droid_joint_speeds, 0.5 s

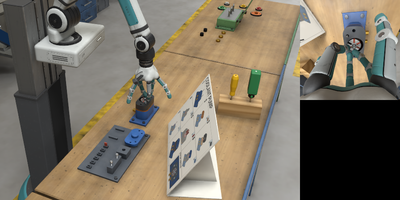R joints 8 24 130 -1 21 -122, 470 -56 106, 9 -2 -100, -41 91 -5, 10, tips 0 -12 146, 89 -29 145, 9 11 146, -8 10 146, -89 -29 145. Torso joints 809. Base. Camera 853 -1444 1020, -22 81 -55, 96 28 3

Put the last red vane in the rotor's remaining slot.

[0.04, -0.08, 0.02, 0.00, 0.05, -0.02, 0.90, 0.000, -0.004, 0.002, 0.042, -0.014, -0.029, 0.001, 0.002, 0.002, -0.001, 0.002, 0.001, -0.042, -0.014, -0.029, 0.000, 0.000, 0.000, 0.000]
